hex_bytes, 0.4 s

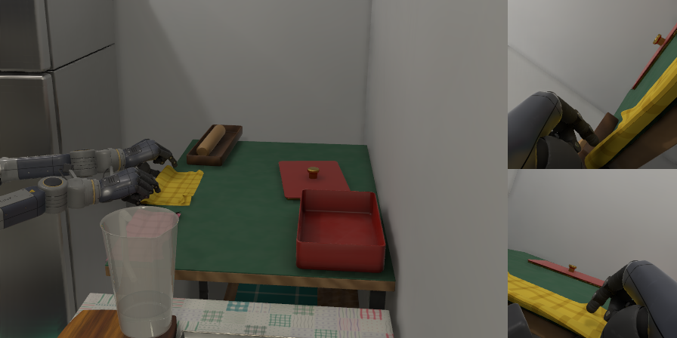R -254 574 1474, 62 63 47, 70 -71 3, 17, tips 15 23 124, 15 67 125, 6 44 74, -10 40 66, -21 39 60. L -234 574 1677, 58 61 54, -69 72 -7, 14, tips 15 -24 124, 15 -64 126, 6 -43 74, -10 -40 66, -21 -39 59. Base. Camera 590, 0 32 95, 100 0 0

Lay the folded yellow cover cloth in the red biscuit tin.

8138167E2800800800EB88028418018027B88018008008008008008008008008007ED7E87DC800800800F4D8027BF80181485D802800800800800800800800800800800800800
